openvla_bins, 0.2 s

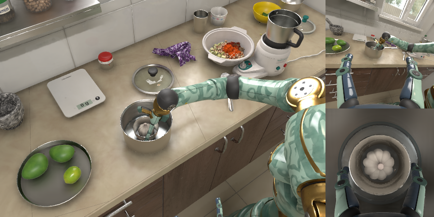R -56 68 1021, -41 56 72, 6 -77 63, 83, tips 0 -56 93, 0 54 94. L 76 224 631, -32 -69 65, 92 -38 4, 83, tips 0 50 96, 0 -49 97. Camera 875, 0 -63 -78

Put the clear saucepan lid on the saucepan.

128 128 128 128 128 128 255 128 128 128 128 128 128 128 128 128 128 128 128 255 128 128 128 128 128 128
